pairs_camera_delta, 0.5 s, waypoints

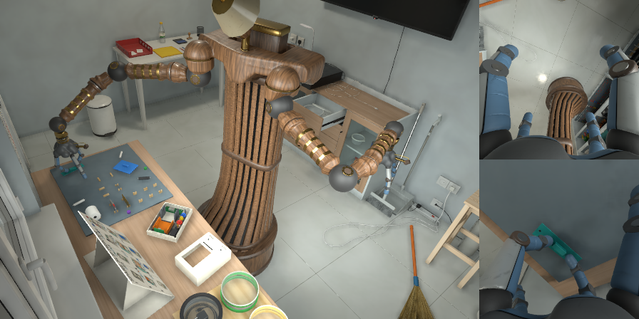R -946 42 1880, -6 78 62, -65 44 -62, 42, tips 0 -31 179, 146 0 157, 0 31 178, -144 0 160. L 683 86 1690, -6 78 62, 23 61 -75, 195, tips 0 110 179, 110 0 179, 0 -110 179, -110 0 179. Base. Camera 1279, 6 -79 -62

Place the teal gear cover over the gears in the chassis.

R: position x=+0 y=+1 z=+1 rotation rx=+0.1 ry=+0.0 rz=-0.2 grip=-11 thumb thumb_x=+0 thumb_y=+7 thumb_z=+0 index index_x=+0 index_y=+0 index_z=+0 middle middle_x=+0 middle_y=-6 middle_z=+0 ring ring_x=-2 ring_y=+0 ring_z=-2 | L: position x=+0 y=+0 z=+0 rotation rx=+0.0 ry=-0.1 rz=+0.1 | base forward=+0 left=+0 turn_left=+0.0
